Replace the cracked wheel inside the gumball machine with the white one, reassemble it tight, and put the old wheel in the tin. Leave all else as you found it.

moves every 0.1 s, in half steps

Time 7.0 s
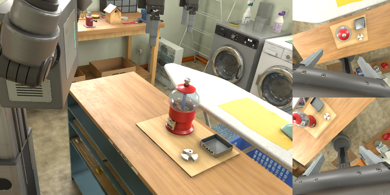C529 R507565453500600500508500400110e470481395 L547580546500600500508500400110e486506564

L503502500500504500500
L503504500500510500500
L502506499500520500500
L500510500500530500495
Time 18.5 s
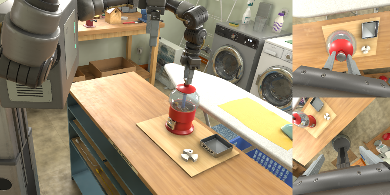C529 R507565453500600500508500400110e470481395 L557640543500600500523500403035e507553573

L500498500500508500500
L500498500500546500500e499486496
L500500500500588500500
L499500498500608500500
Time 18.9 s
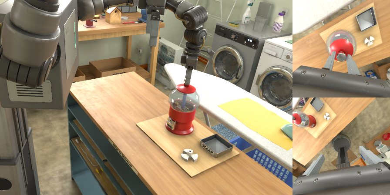C529 R507565453500600500508500400110e470481395 L557640543500600500480500402035e507551572

L499498498500610500500e500476490
L500500500500612500500
L500500500500612500500
L500500500500612500500e499494498
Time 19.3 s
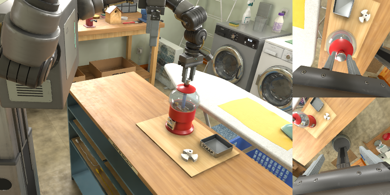C529 R507565453500600500508500400110e470481395 L557640543500600500414500449035e507546570

L500498500500612500500e498502504
L500500500500612500500
L500500500500612500500e498498501
L500500500500612500500
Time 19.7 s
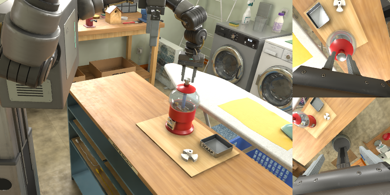C529 R507565453500600500508500400110e470481395 L557640543500600500404500529035e507546570

L500500500500612500500e498502504
L500498500499612498500
L500500500500612500500e498500501
L500500500500610500500e502504499
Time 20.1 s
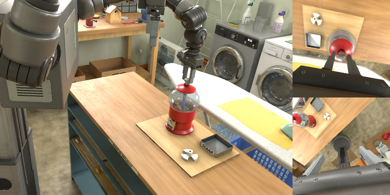C529 R507565453500600500508500400110e470481395 L558640543500600500457500590035e507546570

L500500500500612500500
L500498500500612500500e500504503
L499500498500612500500
L500502500500612500500e498502504
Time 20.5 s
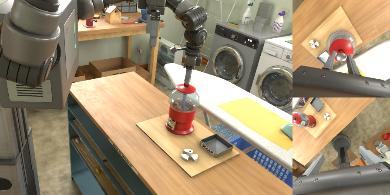C529 R507565453500600500508500400110e470481395 L558640543500600500537500593035e507546570

L500498500499612498500
L498500501500610500500e498498501
L500500500500610500500e500502500
L500500500500612500500e500502500
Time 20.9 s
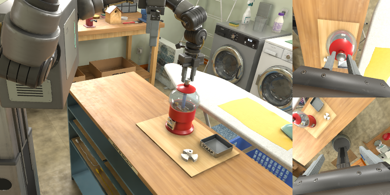C529 R507565453500600500508500400110e470481395 L558640543500600500594500535035e507546570

L500498500500612500500e502502499
L500500500500612500500
L500500500500596500488
L500498500500520500500
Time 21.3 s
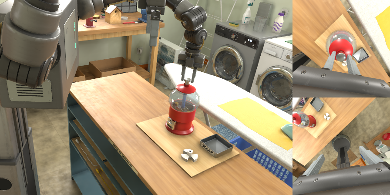C529 R507565453500600500508500400110e470481395 L558640543500600500594500466034e507544569

L499500498500436500500
L500500500500396500500
L502500499500388500500
L502500499500388500500
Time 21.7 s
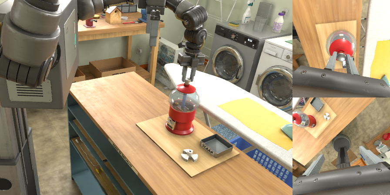C529 R507565453500600500508500400110e470481395 L557640543500600500593500537028e507548571

L502500499500386500500
L502500499499386498500e499508506
L502500499499388498500
L502500499500388500500e500500500
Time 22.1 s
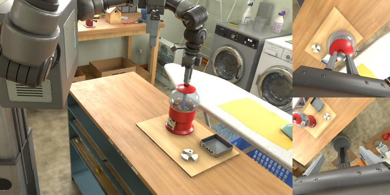C529 R507565453500600500508500400110e470481395 L557640543500600500534500594028e507551572

L502500499500386500500e500500500
L502500499500388500500e498496501
L503500500500390500500
L503500500500390500500e498498501
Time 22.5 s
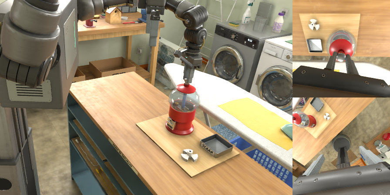C529 R507565453500600500508500400110e470481395 L557640543500600499454500589028e507551572

L503500500500388500500
L501500502502388499500e498496501
L501500502500388500500e498496501
L501500502500388500500e500494497
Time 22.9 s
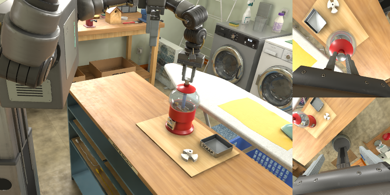C529 R507565452500600500508500400110e470481395 L557640543500600499403500526028e507551573

L501500502500386500500
L501500502500388500500e502502499
L501500502500388500500e502496496
L500500500500388500500e502496496
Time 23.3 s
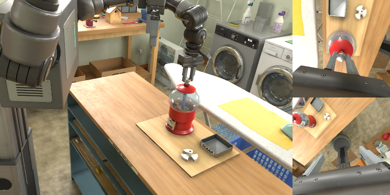C529 R507565453500600500508500400110e470481395 L558640543501600500416500446028e507551573

L500500500500388500500e502498496
L500500500500390500500e502498496
L500500500500388500500e502498496
L500500500500388500500e500502500
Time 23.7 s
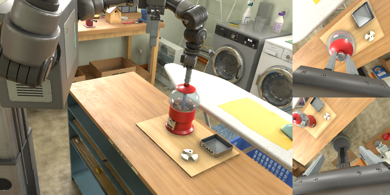C529 R507565453500600500508500400110e470481395 L558640543500600500483500402028e507550572

L500500500500394500500
L500500500500434500500
L500500500500476500500
hold
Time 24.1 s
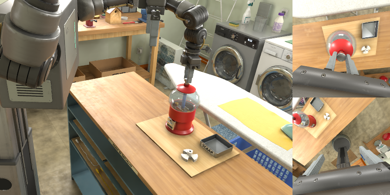C529 R507565453500600500508500400110e470481395 L558640543500600500523500403028e507552573

hold
L500500500500500500510
L500500500500500500507
hold
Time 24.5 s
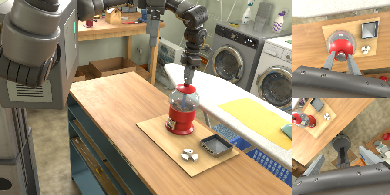C529 R507565453500600500508500400110e470481395 L558640543500600500523500403038e507552573

hold
L499500498500508500500
L499500498500546500500
L500500500500588500500e499478493
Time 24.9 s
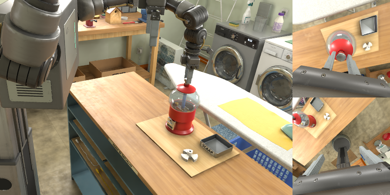C529 R507565453500600500508500400110e470481395 L558640543500600500500500400035e507552572

L500500500500608500500
L500498500500612500500
L499500498500612500500
L500498500500612500500
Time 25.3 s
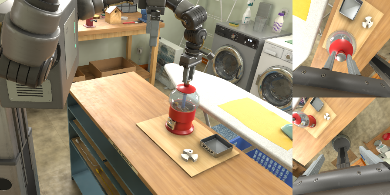C529 R507565453500600500508500400110e470481395 L558640543500600500426500432035e507547571

L498500501500610500500
L498500501500612500500e500496497
L500498500500612500500
L500500500500610500500e501506502
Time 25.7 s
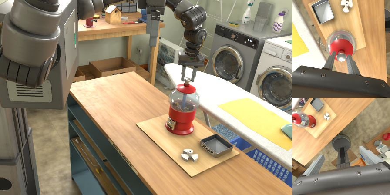C529 R507565453500600500508500400110e470481395 L558640543500600500400500509035e507545570

L500500500500610500500
L500502500500612500500e501506502
L500498500500612500500
L500500500500612500500e500500500
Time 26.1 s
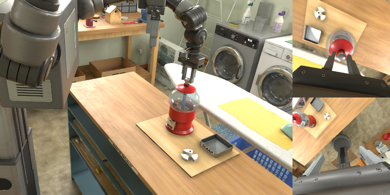C529 R507565453500600500508500400110e470481395 L558640543500600500439500579035e507546570

L500498500499612498500e500502503
L500500500500612500500e498500501
L500500500500612500500e500502500
L500500500500612500500
